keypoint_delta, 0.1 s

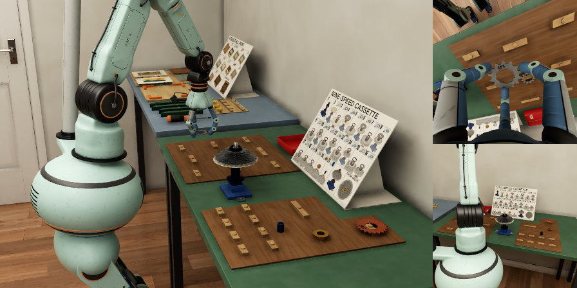R -65 591 1812, -1 100 1, 57 0 82, 56, tips 0 -35 147, 31 18 146, -32 19 146. Base. Camera 718, 0 33 94, 100 1 0

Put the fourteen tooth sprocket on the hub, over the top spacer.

R524483454509499510492500485t500503499i497498499m503498499
